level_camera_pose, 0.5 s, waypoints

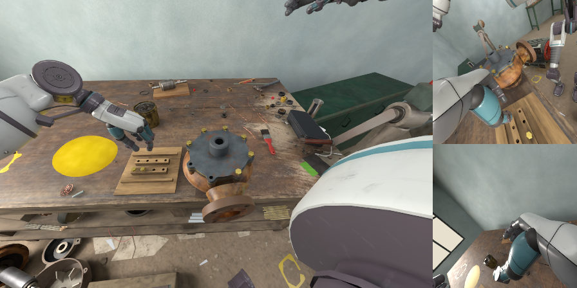R 280 50 662, -88 38 -30, -31 2 95, 84, tips 21 6 153, 30 110 155, 6 110 155. L -261 381 330, 3 100 0, -100 3 -4, 12, tips 22 -35 154, 23 -81 155, 8 -54 93. Base. Head -38 48. Camera 558, 0 74 67, 100 0 0
R570513415412538470469502595084t500500500i500500500m500500500 L435595333503600500400503496012t500500500i500500500m500500500 B500500500 E500500

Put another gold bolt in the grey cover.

Rm500501500 L423613332504600500400504497012m500500499
